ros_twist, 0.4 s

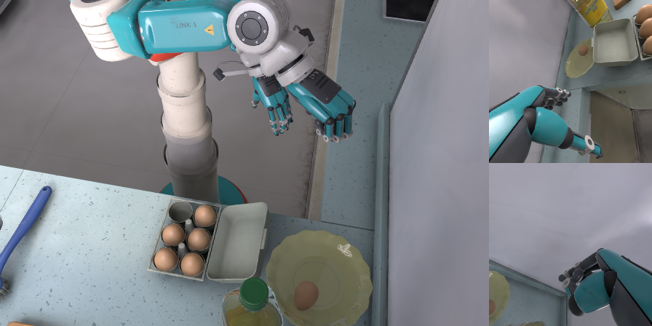R 516 -40 1190, 28 1 -96, 89 36 27, 0, tips 14 29 53, 12 30 82, 4 29 49, -6 26 44, -15 26 40. L 298 30 964, 0 0 -100, -100 0 0, 63, tips 10 8 81, 14 -69 82, 3 -70 83, -8 -70 80, -19 -69 68. Camera 730 -324 1626, -46 33 -83, 56 83 2

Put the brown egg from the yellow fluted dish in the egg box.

right_twist: {linear: {x: 0.000, y: -0.001, z: -0.001}, angular: {x: 0.00, y: 0.00, z: 0.00}}
right_gripper: {position: 0.047}
right_thumb: {thumb_x: -0.009, thumb_y: -0.082, thumb_z: 0.074}
right_index: {index_x: 0.004, index_y: 0.091, index_z: 0.001}
right_middle: {middle_x: -0.001, middle_y: 0.089, middle_z: 0.084}
right_ring: {ring_x: 0.000, ring_y: 0.000, ring_z: 0.000}
right_little: {little_x: 0.000, little_y: 0.000, little_z: 0.000}
left_twist: {linear: {x: 0.000, y: 0.000, z: 0.000}, angular: {x: 0.00, y: 0.00, z: 0.00}}
left_gripper: {position: 0.063}
left_thumb: {thumb_x: 0.000, thumb_y: 0.000, thumb_z: 0.000}
left_index: {index_x: 0.000, index_y: 0.000, index_z: 0.000}
left_middle: {middle_x: 0.000, middle_y: 0.000, middle_z: 0.000}
left_ring: {ring_x: 0.000, ring_y: 0.000, ring_z: 0.000}
left_little: {little_x: 0.000, little_y: 0.000, little_z: 0.000}
